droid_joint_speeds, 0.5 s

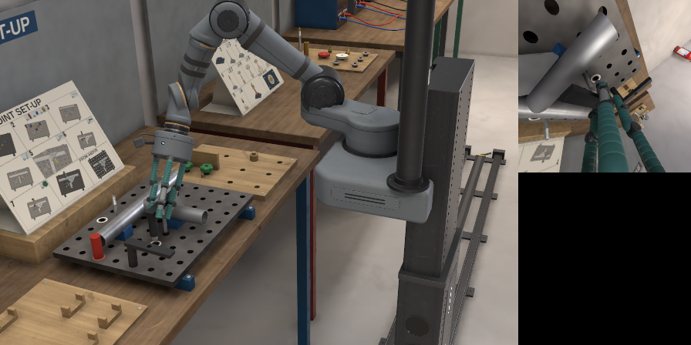R joints 17 -39 42 113 63 37 37, 532 244 110, 0 54 -84, -100 0 0, 35. Torso joints 860. Base. Camera -300 1414 917, 38 -81 -45, -91 -41 -4

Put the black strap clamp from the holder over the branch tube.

[0.04, -0.05, 0.11, -0.02, 0.16, -0.02, -0.16, 0.80, 0.000, 0.000, 0.000, 0.000]
